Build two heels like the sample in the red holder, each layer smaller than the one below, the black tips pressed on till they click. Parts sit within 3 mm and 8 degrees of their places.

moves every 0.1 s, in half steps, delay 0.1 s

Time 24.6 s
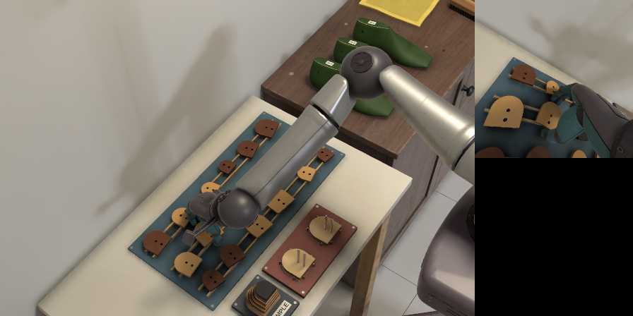C552 R465799436499600501439499579062t515508624i524585625m506585625r490540566l478540559e549709463

hold
Rt500505500i500495500m500495500
R504498500
Ri500495500m500495500
R504496500t500499500i500495500m500499500
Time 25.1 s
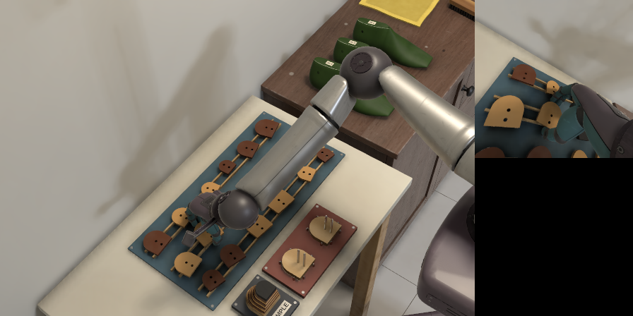C552 R465800436499600501439498579054t515512625i524581625m506581625r490540566l478540559e549709463

R503494501t500506500i499497500m500498500r500500499
R502490499t501514499i499496500m500495499r500500497l501500498
R506478498t501519497i499494499m500492498
R517466493500498500500i500493499r500500497l501501497e512484508
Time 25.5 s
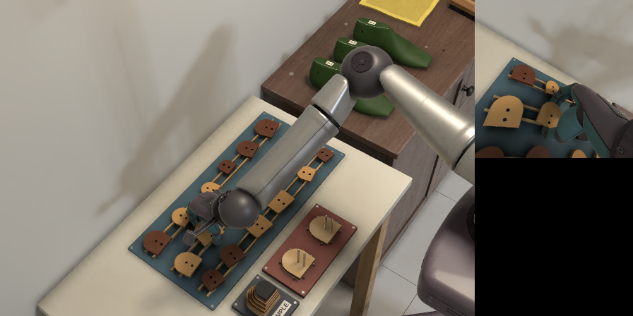C552 R465799436499600501439498579052t515513625i524580626m506580625r490540564l479540558e549709463

R545456484500494500500t501518497i499490499m500490498r500500497e530470520
R578450473500486500500r500500497l500500498e549460532
R608446463500482500500i499490499r500500497l500500498e562448536
R626446459500480500500r500500497l500500498e571444537
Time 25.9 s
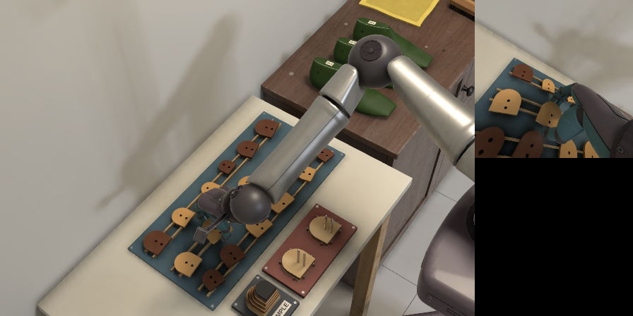C552 R472792433498600501435498576051t516514624i524580625m506580625r490540561l479540555e553705465

R635444455500478500500e576444534
R636446452499478498500t500517498r500501497l500501498e577446532
R630450455499478498500e572450525
R615458459499480498500e563456518
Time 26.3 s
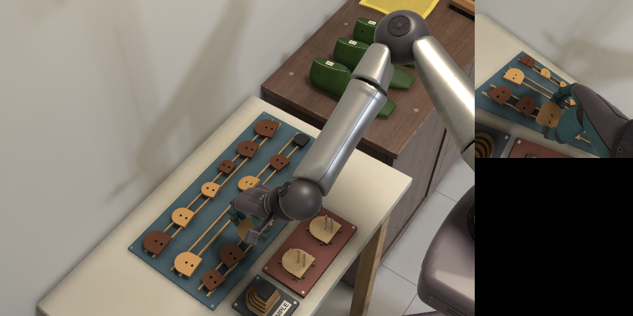C552 R493784426498600501427498568051t515514624i524579625m506580625r490541557l478541552e564696471

R587482470499486498500e541476512
R558504479t501519497r499501499l500501499e521498509
R530514490e506508504
R513510495500498500500
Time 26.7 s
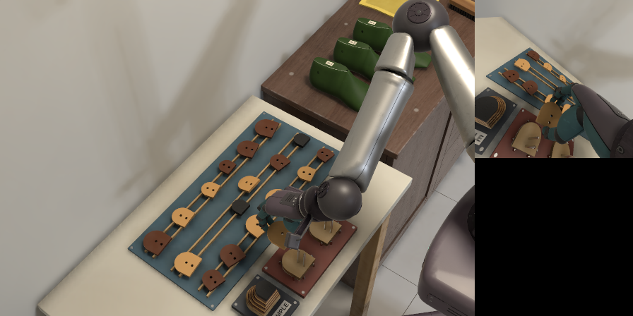C552 R506781421498600501422498562051t515513624i524579625m506579625r490542556l478542551e572691473

hold
hold
hold
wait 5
R516498487
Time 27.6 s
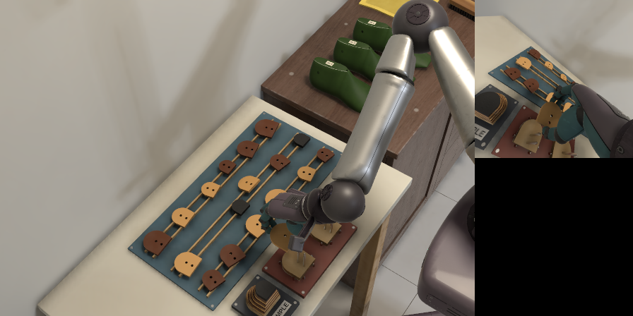C552 R507782421498600501421498562051t515514624i524579625m506579625r490542556l478542551e572692474

R529498476
R538500466
R538502466499502498500
R528506474e484514498
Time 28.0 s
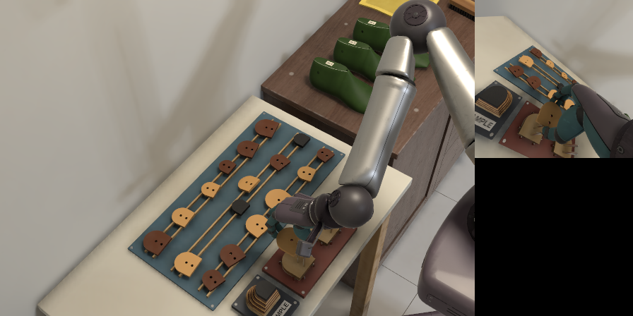C552 R511782417498600501421498562051t515514624i524579625m506579625r490542556l478542551e571692473

R519508482
R508510493500500500500
R503510497
R502510499
